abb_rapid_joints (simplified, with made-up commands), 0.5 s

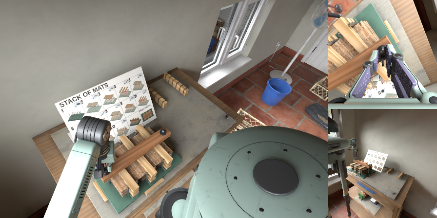R joints -54 105 53 126 55 108 161, 520 -71 189, 0 -1 -100, 90 43 0, 15. Torso joints 620. Base. Camera 294 171 891, 13 -64 -76, -94 -31 11
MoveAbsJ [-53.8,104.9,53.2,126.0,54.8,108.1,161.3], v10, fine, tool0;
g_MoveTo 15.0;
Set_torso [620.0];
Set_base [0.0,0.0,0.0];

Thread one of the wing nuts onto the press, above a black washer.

MoveAbsJ [-53.5,104.6,53.3,126.1,55.1,108.6,162.6], v10, fine, tool0;
g_MoveTo 53.2;
Set_base [-0.1,-0.1,0.0];
